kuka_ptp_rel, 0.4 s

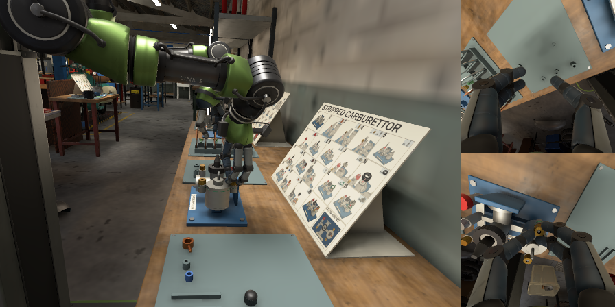R joints -14 6 78 40 -94 80, 445 -55 97, -4 0 -100, 41 -91 -1, 4, tips 0 -13 144, 12 13 146, -12 2 144. L joints 5 -8 104 20 -113 51, 396 238 145, 15 18 -97, -62 -75 -24, 40, tips 0 29 146, 12 -28 146, -12 -28 146. Torso joints 826. Base. Camera 388 -641 331, 8 96 -28, 100 -7 6

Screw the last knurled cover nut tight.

R: PTP_REL {A1 -1.42, A2 -5.33, A3 6.38, A4 -2.74, A5 18.71, A6 25.02}
R: GRIP(0.0)
R: SET_thumb({thumb_x 0.0, thumb_y 3.6, thumb_z -1.6})
R: SET_index({index_x 0.0, index_y -2.1, index_z 0.1})
R: SET_middle({middle_x 0.0, middle_y -3.7, middle_z -2.7})
L: GRIP(40.2)
